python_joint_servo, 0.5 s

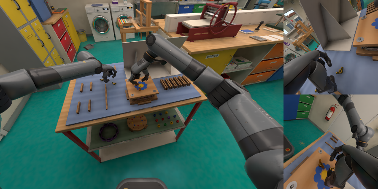R joints 70 30 -46 73 99 -85 -55, 608 11 113, 0 0 -100, -28 96 0, 15, tips 17 24 108, 26 68 109, 6 43 75, -13 40 67. L joints 74 61 -81 85 80 -40 20, 713 210 49, -1 -1 -100, -90 43 0, 16, tips 17 -24 108, 26 -69 109, 6 -44 75, -13 -41 67. Torso joints 564. Base. Head 0 47. Camera 130 0 518, 68 -1 -73, -1 -100 0
right.servo_j([1.219, 0.525, -0.806, 1.272, 1.735, -1.476, -0.964])
right.gripper.move(0.015)
right.move_thumb(0.017, 0.024, 0.108)
right.move_index(0.026, 0.068, 0.109)
right.move_middle(0.006, 0.043, 0.075)
right.move_ring(-0.013, 0.040, 0.067)
left.servo_j([1.288, 1.070, -1.421, 1.491, 1.399, -0.693, 0.354])
left.gripper.move(0.016)
left.move_thumb(0.017, -0.024, 0.108)
left.move_index(0.026, -0.069, 0.109)
left.move_middle(0.006, -0.044, 0.075)
left.move_ring(-0.013, -0.041, 0.067)
torso.move(0.564)
base.move(0.000, 0.000, 0.000)
head.move(-0.008, 0.819)

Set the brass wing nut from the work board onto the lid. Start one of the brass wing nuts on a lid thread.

right.servo_j([1.173, 0.559, -0.825, 1.356, 1.729, -1.438, -0.938])
right.move_index(0.026, 0.069, 0.109)
right.move_middle(0.006, 0.044, 0.075)
left.servo_j([1.271, 1.054, -1.454, 1.526, 1.259, -0.666, 0.464])
left.move_thumb(0.018, -0.023, 0.108)
torso.move(0.567)
head.move(-0.006, 0.819)
